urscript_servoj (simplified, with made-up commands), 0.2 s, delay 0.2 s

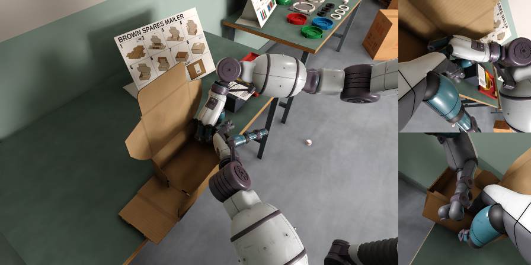R joints 47 27 -40 85 74 -76 -59, 652 -64 812, -1 3 -100, 1 100 3, 6, tips 20 47 152, 30 72 154, 6 74 152. L joints 12 14 -20 110 63 -50 55, 534 -85 910, -13 -99 -10, -91 8 41, 118, tips 22 14 152, 31 -127 154, 15 -121 156. Torso joints 541. Base. Camera 296 481 1540, 41 -54 -74, -80 -60 0
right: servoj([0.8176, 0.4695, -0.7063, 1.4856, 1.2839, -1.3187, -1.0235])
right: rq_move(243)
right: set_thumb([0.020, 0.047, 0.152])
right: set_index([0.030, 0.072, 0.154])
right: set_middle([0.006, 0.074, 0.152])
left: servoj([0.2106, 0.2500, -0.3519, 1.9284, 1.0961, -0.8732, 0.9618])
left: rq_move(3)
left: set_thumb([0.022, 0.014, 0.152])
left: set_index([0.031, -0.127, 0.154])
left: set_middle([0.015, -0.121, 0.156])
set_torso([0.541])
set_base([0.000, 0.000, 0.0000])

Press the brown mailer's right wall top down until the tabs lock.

right: servoj([0.8213, 0.4725, -0.7047, 1.4973, 1.2824, -1.3221, -1.0174])
right: rq_move(255)
right: set_thumb([0.021, 0.052, 0.151])
right: set_index([0.029, 0.067, 0.153])
right: set_middle([0.006, 0.071, 0.152])
left: servoj([0.2320, 0.2558, -0.3398, 2.0151, 1.0648, -0.9666, 1.1255])
left: rq_move(0)
left: set_thumb([0.021, 0.014, 0.151])
left: set_index([0.030, -0.130, 0.154])
left: set_middle([-0.004, -0.141, 0.151])
set_torso([0.539])
set_base([0.000, 0.000, -0.0001])
